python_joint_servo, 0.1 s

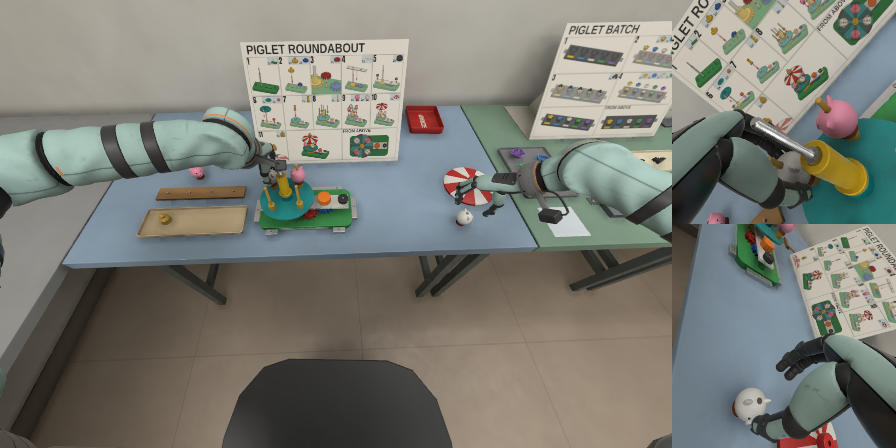R joints 42 79 -36 104 110 -58 -11, 512 -310 74, 3 -2 -100, 61 79 1, 50, tips 12 8 104, 20 70 105, 6 71 105. L joints 84 61 -76 108 73 -80 98, 573 164 104, 0 0 -100, -100 0 0, 30, tips 12 -16 105, 20 -58 106, 6 -58 106. Torso joints 192. Base. Head 1 46. Camera 171 1 517, 54 1 -84, 2 -100 0
right.servo_j([0.726, 1.382, -0.627, 1.809, 1.926, -1.014, -0.196])
right.gripper.move(0.050)
right.move_thumb(0.012, 0.008, 0.104)
right.move_index(0.020, 0.070, 0.105)
right.move_middle(0.006, 0.071, 0.105)
left.servo_j([1.466, 1.069, -1.319, 1.891, 1.276, -1.400, 1.717])
left.gripper.move(0.030)
left.move_thumb(0.012, -0.016, 0.105)
left.move_index(0.020, -0.058, 0.106)
left.move_middle(0.006, -0.058, 0.106)
torso.move(0.192)
base.move(0.000, 0.000, 0.000)
head.move(0.017, 0.803)

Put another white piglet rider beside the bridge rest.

right.move_thumb(0.013, 0.009, 0.104)
right.move_index(0.020, 0.071, 0.105)
left.gripper.move(0.014)
left.move_thumb(0.013, -0.023, 0.104)
left.move_index(0.020, -0.054, 0.105)
left.move_middle(0.005, -0.053, 0.104)
